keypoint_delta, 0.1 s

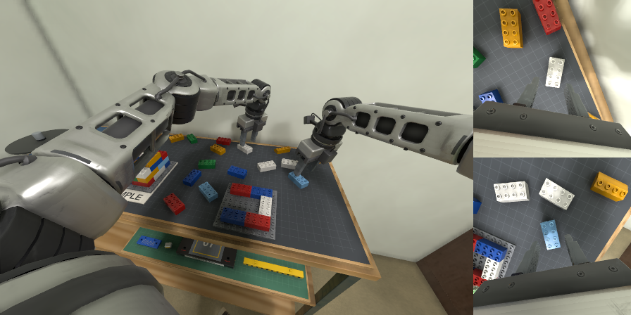R 219 332 386, -9 98 18, 91 1 42, 48. L 47 335 573, -12 98 16, 79 0 61, 48. Base. Camera 405, 0 59 81, 100 0 0

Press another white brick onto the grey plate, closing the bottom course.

R497502507500500502499499503 L502499506495500503500501496 B500500500
